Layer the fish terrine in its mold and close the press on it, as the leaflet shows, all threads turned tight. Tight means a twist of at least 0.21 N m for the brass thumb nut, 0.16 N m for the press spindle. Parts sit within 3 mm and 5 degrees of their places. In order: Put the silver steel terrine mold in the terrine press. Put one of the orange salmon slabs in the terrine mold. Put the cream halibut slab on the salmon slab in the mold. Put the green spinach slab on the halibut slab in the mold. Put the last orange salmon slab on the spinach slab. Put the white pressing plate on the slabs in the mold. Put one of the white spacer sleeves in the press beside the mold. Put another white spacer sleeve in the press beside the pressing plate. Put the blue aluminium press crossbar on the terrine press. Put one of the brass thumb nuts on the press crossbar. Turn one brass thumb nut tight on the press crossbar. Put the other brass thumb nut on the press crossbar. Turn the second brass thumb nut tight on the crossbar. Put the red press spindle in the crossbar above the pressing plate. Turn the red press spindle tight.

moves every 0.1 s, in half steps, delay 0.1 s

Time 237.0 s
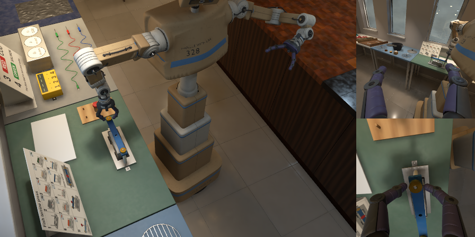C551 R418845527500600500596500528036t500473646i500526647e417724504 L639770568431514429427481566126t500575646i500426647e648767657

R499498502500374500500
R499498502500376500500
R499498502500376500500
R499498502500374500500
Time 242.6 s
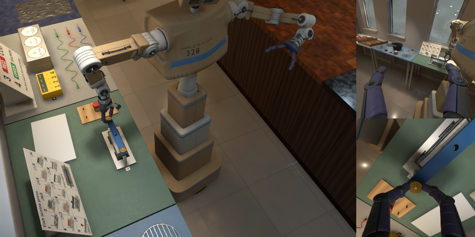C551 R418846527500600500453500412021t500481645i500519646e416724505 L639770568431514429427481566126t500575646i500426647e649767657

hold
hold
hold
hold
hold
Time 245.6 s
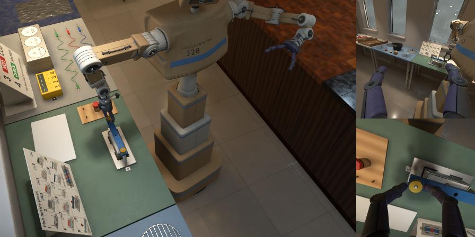C551 R418845527500600500574500433035t500474646i500525646e416723505 L639770568431514429427481566126t500575646i500426647e648767657

R499498502500376500500
R499498502500374500500
R500498503500376500500
R500498503500376500500
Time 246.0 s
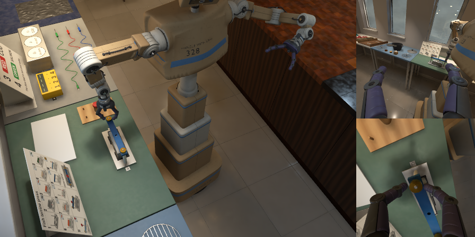C551 R418845527500600500599500515035t500474646i500525646e417724504 L639770568431514429427481566126t500575646i500426647e648767657

R499498502500376500500
R499498502500376500500
R499498502500374500500
R499498502500376500500
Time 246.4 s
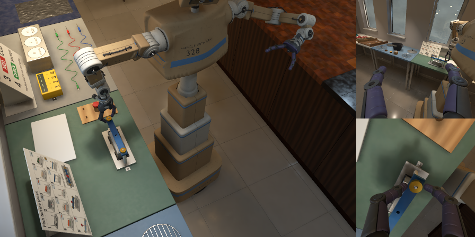C551 R418845527500600500551500586035t500474646i500525646e417724504 L639770568431514429427481566126t500575646i500426647e648767657

R499498502500374500500
R497498503500374500500
R500500503500374500500
R500500503500374500500
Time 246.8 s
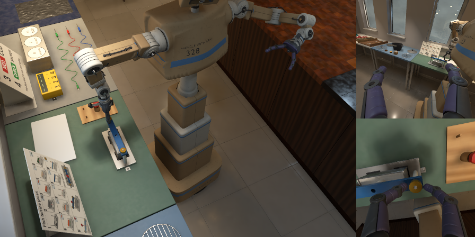C551 R418845527500600500466500594035t500474646i500525646e418724503 L639770568431514429427481566126t500575646i500426647e648767657

R499498502500376500500
R499498502498376499500
R499498502498374499500
R499498502500384500500
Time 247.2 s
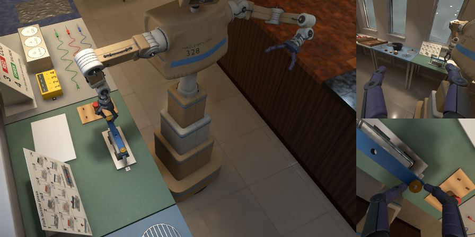C551 R418845527500600500405500533035t500474646i500525646e418725503 L639770568431514429427481566126t500575646i500426647e648767657

R499498502500424500500
hold
hold
hold
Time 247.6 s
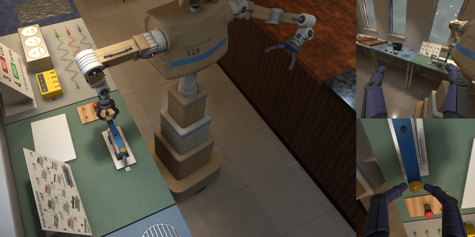C551 R418845527500600500403500477035t500474646i500525646e418725502 L639770568431514429427481566126t500575646i500426647e648767657

hold
hold
R500500503
hold
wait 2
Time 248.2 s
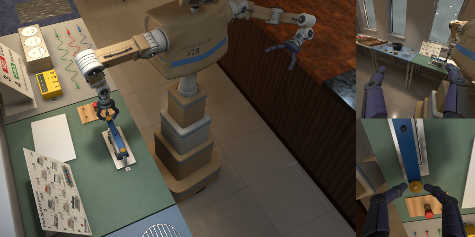C551 R418845527500600500402500478035t500474646i500525646e418725502 L639770568431514429427481566126t500575646i500426647e648767657

Rt500504500i500496500
hold
Rt500504500i500496500
Rt500504500i500496500
Rt500501500i500499500
Rt500508497i500487496
Rt500517493i500474489
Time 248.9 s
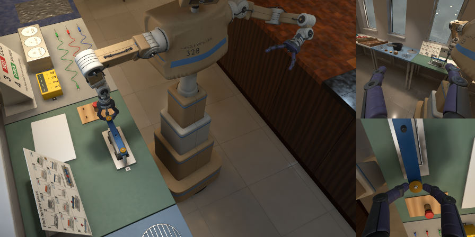C551 R418845527500600500402500478027t500478646i500522647e418725502 L639770568431514429427481566126t500575646i500426647e648767657

Rt500523490i500467484
hold
Rt500523490i500468484
hold
Rt500520491i500471486
R500498500500526500500t500523490i500468484
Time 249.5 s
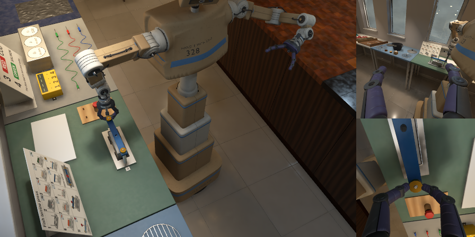C551 R418845527500600500402500478023t500480645i500519646e418725502 L639770568431514429427481566126t500575646i500426647e649767657

R500498500500572500500
R500498500500610500500t500520492i500471487
R499498502500624500500t500521491i500469485
R497498500500624500500t500522490i500468484
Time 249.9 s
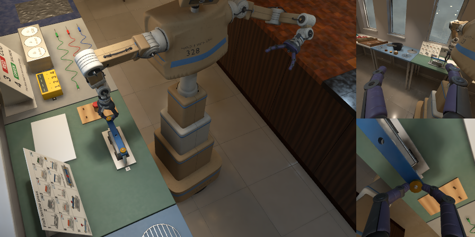C551 R418845527500600500405500531023t500480645i500520646e418725503 L639770568431514429427481566126t500575646i500426647e649767657

R497498500500626500500
R497498500500626500500
R499498502500626500500
R499498502500626500500
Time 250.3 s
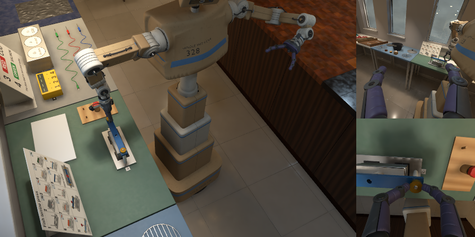C551 R418846527500600500463500593022t500481645i500519646e417725503 L639770568431514429427481566126t500575646i500426647e648767657

R500498503500628500500
R500498503500624500500
R499498502500628500500
R499498502500626500500
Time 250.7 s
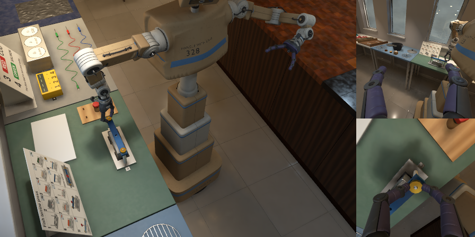C551 R418846527500600500550500587022t500481645i500519646e417724504 L639770568431514429427481566126t500575646i500426647e648767657

R499498502500624500500
R499498502500626500500
R499498502500624500500
R499498502500624500500
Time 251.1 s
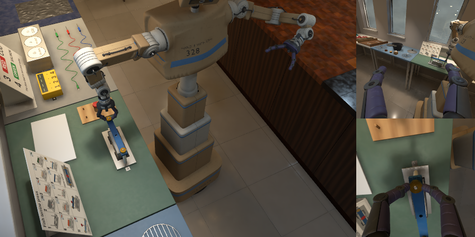C551 R418846527500600500599500516022t500481645i500519646e417724504 L639770568431514429427481566126t500575646i500426647e648767657

R499498502500624500500
R499498502500624500500
R499498502500626500500
R499498502500626500500
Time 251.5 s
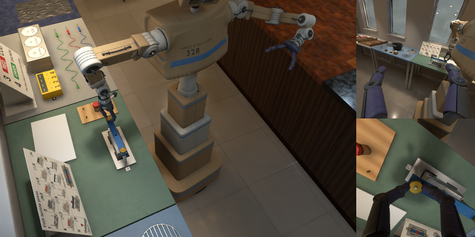C551 R418846527500600500582500443022t500481645i500519646e416724505 L639770568431514429427481566126t500575646i500426647e649767657

R499498502500626500500
R499498502500624500500
R499498502500626500500
R499498502500624500500
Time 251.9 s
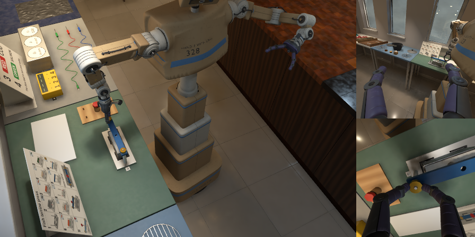C551 R418846527500600500497500400022t500481645i500519646e416724505 L639770568431514429427481566126t500575646i500426647e648767657

R499498502500626500500
R499498502499598502500
R497498503499554502500
R497498503500516500500
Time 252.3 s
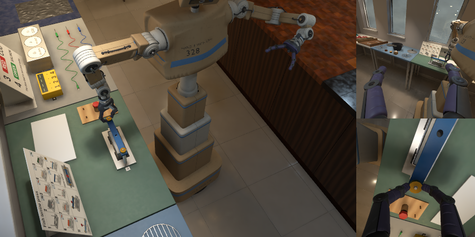C551 R418846527499600500429500430022t500481645i500519646e415723506 L639770568431514429427481566126t500575646i500426647e649767657

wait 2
Rt500511496i500483494
Rt500501500i500499500
Rt500498500i500502500
R499498502t500496500i500504500
hold
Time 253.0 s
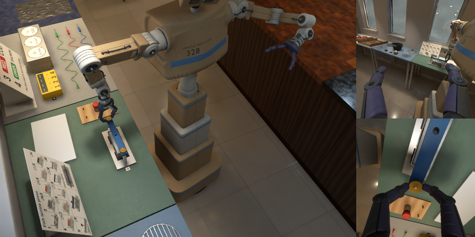C551 R418846527500600500427500432025t500479646i500520646e415723506 L639770568431514429427481566126t500575646i500426647e648767657

hold
Ri500502500
Rt500499500i500502500
Rt500498500
hold
R499498502498474499500
